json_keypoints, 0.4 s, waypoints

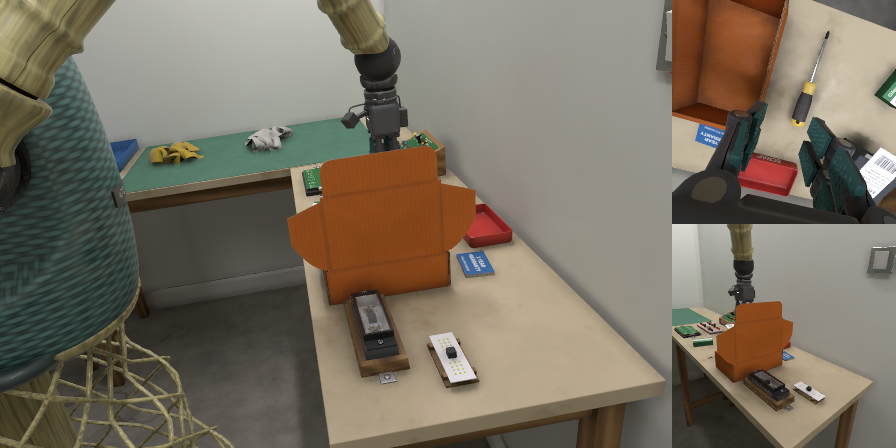R 671 202 176, -1 0 -100, 3 100 0, 50. Camera 456 -809 549, 9 90 -42, 98 -15 -12
{"arm": {"points": [671.5, 202.4, 295.5, 669.8, 167.5, 175.6, 671.6, 237.0, 175.5]}}

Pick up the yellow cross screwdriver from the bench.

{"arm": {"points": [667.8, 240.4, 205.2, 666.5, 206.4, 85.0, 668.9, 275.9, 85.4]}}
